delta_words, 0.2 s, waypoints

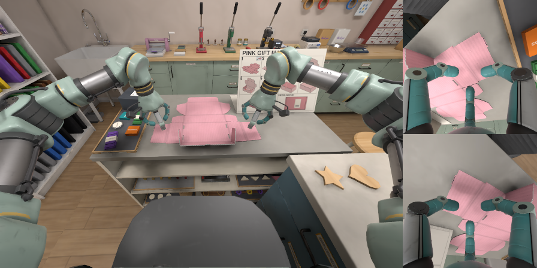R 214 376 438, -14 99 0, -99 -14 -4, 44, tips 0 -30 133, 26 15 133, -26 15 132. L -171 375 430, 14 99 0, -99 14 0, 44, tips 0 30 132, 26 -15 133, -26 -15 133. Base. Head 0 45. Camera 1293, 0 71 70, 100 0 0

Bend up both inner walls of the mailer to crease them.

R right 28 down 34 away 1 cw 1 close 1t500500500i500500500m500500500 L left 28 down 34 ccw 1 tipleft 1 close 1i500500500m501500500 B500500500
